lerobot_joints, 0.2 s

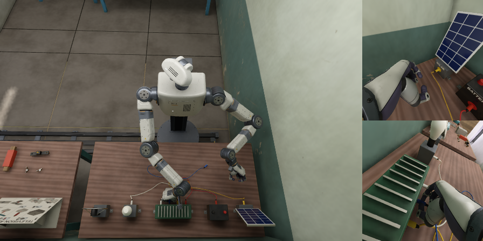R joints 61 -1 -68 48 24 -100 141, 668 -72 35, 25 9 -96, -3 -99 -10, 0, tips 19 35 106, 20 55 109, 6 45 63, -10 43 55, -22 42 51. L joints 28 57 -38 119 13 -94 130, 554 366 147, 56 -12 -82, -20 -98 0, 11, tips 17 -28 106, 18 -66 108, 7 -43 74, -10 -40 66, -22 -39 59. Torso joints 721. Base. Camera 735 -45 1518, -41 3 -91, 1 100 4
{"right_j1.pos": 61.1, "right_j2.pos": -1.1, "right_j3.pos": -68.4, "right_j4.pos": 48.4, "right_j5.pos": 23.7, "right_j6.pos": -100.3, "right_j7.pos": 140.6, "right_grip.pos": 1, "right_thumb_x.pos": 19.4, "right_thumb_y.pos": 34.6, "right_thumb_z.pos": 106.4, "right_index_x.pos": 19.5, "right_index_y.pos": 55.0, "right_index_z.pos": 108.9, "right_middle_x.pos": 6.5, "right_middle_y.pos": 45.2, "right_middle_z.pos": 62.5, "right_ring_x.pos": -10.0, "right_ring_y.pos": 43.3, "right_ring_z.pos": 55.3, "right_little_x.pos": -22.4, "right_little_y.pos": 42.4, "right_little_z.pos": 50.7, "left_j1.pos": 27.7, "left_j2.pos": 56.6, "left_j3.pos": -37.7, "left_j4.pos": 119.2, "left_j5.pos": 12.6, "left_j6.pos": -93.6, "left_j7.pos": 130.0, "left_grip.pos": 12, "left_thumb_x.pos": 17.4, "left_thumb_y.pos": -28.2, "left_thumb_z.pos": 106.0, "left_index_x.pos": 17.7, "left_index_y.pos": -66.0, "left_index_z.pos": 107.7, "left_middle_x.pos": 6.5, "left_middle_y.pos": -43.1, "left_middle_z.pos": 73.8, "left_ring_x.pos": -9.8, "left_ring_y.pos": -40.3, "left_ring_z.pos": 66.0, "left_little_x.pos": -21.5, "left_little_y.pos": -39.0, "left_little_z.pos": 59.5, "t1.pos": 721.4, "forward.pos": 0.0, "left.pos": 0.0, "turn_left.pos": 0.0}

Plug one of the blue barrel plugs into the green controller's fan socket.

{"right_j1.pos": 61.4, "right_j2.pos": -0.7, "right_j3.pos": -69.2, "right_j4.pos": 48.3, "right_j5.pos": 24.6, "right_j6.pos": -99.9, "right_j7.pos": 140.8, "right_grip.pos": 0, "right_thumb_x.pos": 21.4, "right_thumb_y.pos": 52.6, "right_thumb_z.pos": 96.4, "right_index_x.pos": 22.5, "right_index_y.pos": 38.0, "right_index_z.pos": 96.9, "right_middle_x.pos": 6.5, "right_middle_y.pos": 45.2, "right_middle_z.pos": 63.1, "right_ring_x.pos": -10.3, "right_ring_y.pos": 44.0, "right_ring_z.pos": 54.8, "right_little_x.pos": -21.4, "right_little_y.pos": 42.0, "right_little_z.pos": 50.3, "left_j1.pos": 27.7, "left_j2.pos": 56.5, "left_j3.pos": -37.7, "left_j4.pos": 119.2, "left_j5.pos": 12.6, "left_j6.pos": -93.5, "left_j7.pos": 130.0, "left_grip.pos": 12, "left_thumb_x.pos": 17.4, "left_thumb_y.pos": -28.2, "left_thumb_z.pos": 106.0, "left_index_x.pos": 17.8, "left_index_y.pos": -66.0, "left_index_z.pos": 108.1, "left_middle_x.pos": 6.5, "left_middle_y.pos": -43.5, "left_middle_z.pos": 73.4, "left_ring_x.pos": -9.8, "left_ring_y.pos": -40.3, "left_ring_z.pos": 66.0, "left_little_x.pos": -21.3, "left_little_y.pos": -39.0, "left_little_z.pos": 59.5, "t1.pos": 721.8, "forward.pos": 0.0, "left.pos": 0.1, "turn_left.pos": 0.0}
